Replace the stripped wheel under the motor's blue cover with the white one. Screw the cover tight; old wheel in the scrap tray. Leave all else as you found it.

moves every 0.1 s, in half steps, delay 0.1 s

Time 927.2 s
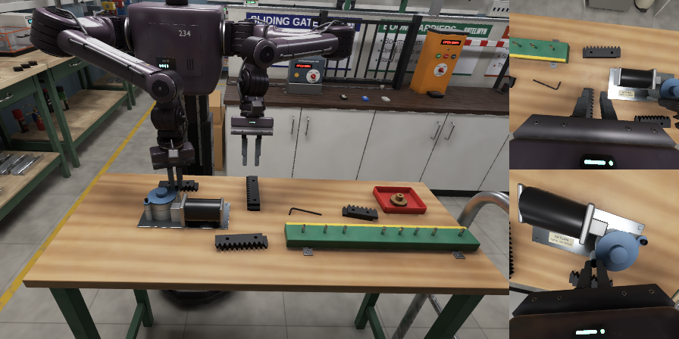C533 R450631425500600500404500472009e384533444 L504609423500593463400500499022e564537488

R497500503500604500500e506506500
R497500503500604500500e506504500
R497500503500604500500e506504500
R497500503500604500500e503498500
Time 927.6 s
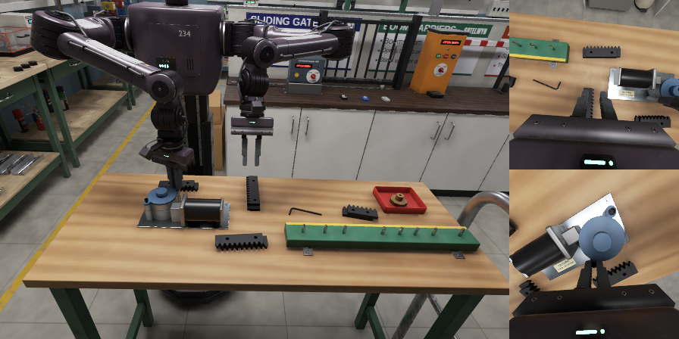C533 R450631425500600500418500557009e384534444 L504609423500593463400500499022e564537488

R497500503500604500500e506504500
R497500503500604500500e506502500
R497498503500604500500e503502500
R497498503500604500500e503498500
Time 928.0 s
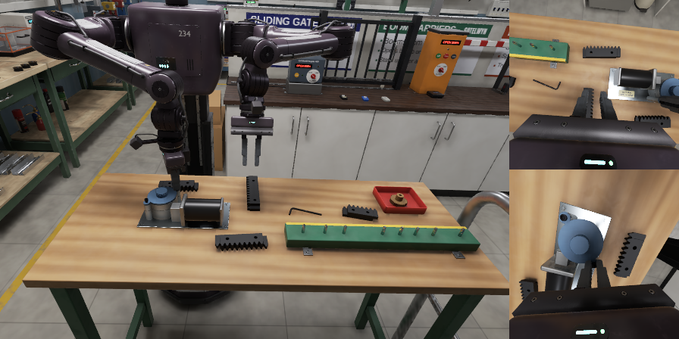C533 R450631425500600500483500599009e384534444 L504609423500593463400500499022e564537488

R500498503501604499500e503502500
R500498503500594500500e503498500
R499498501500578500500
R499500501500546500500
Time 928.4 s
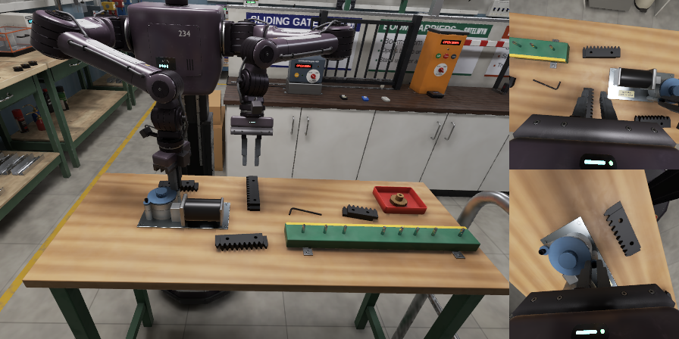C533 R450631425500600500550500587009e384535444 L504609423500593463400500499022e564537488

R499500501500516500500
hold
R497500503499500499500
hold
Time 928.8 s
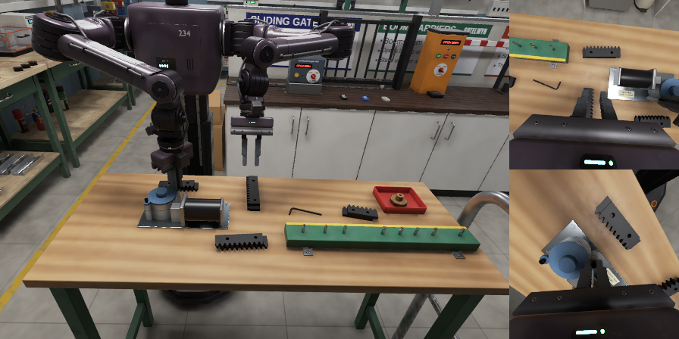C533 R450631425500600500556500583009e384535443 L504609423500593463400500499022e564537488

hold
R497500503500500500510
hold
hold
hold
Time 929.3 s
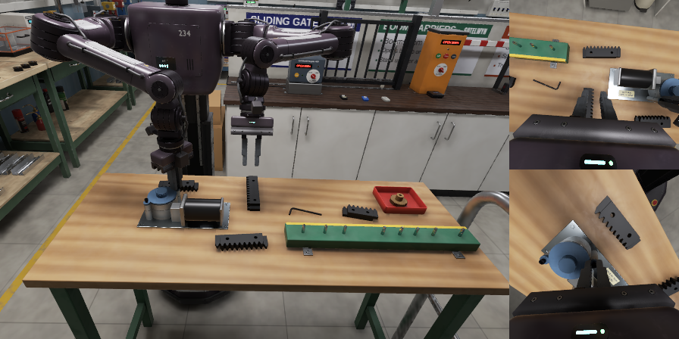C533 R450631425500600500556500583015e384535443 L504609423500593463400500499022e564537488

R499498501
hold
hold
R497492503
R497486503500498500500e504488501
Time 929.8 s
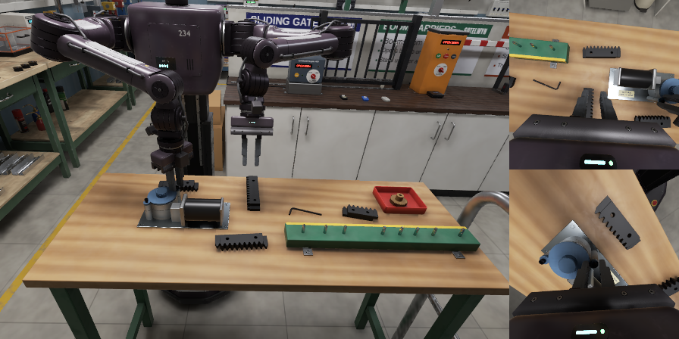C533 R450631425500600500556500583019e384535443 L504609423500593463400500499022e564537488

R497478500500492500500e507470504
R496474499500482500500e507458507
R494474497500462500500e505464507
R491478495500440500500e502468507
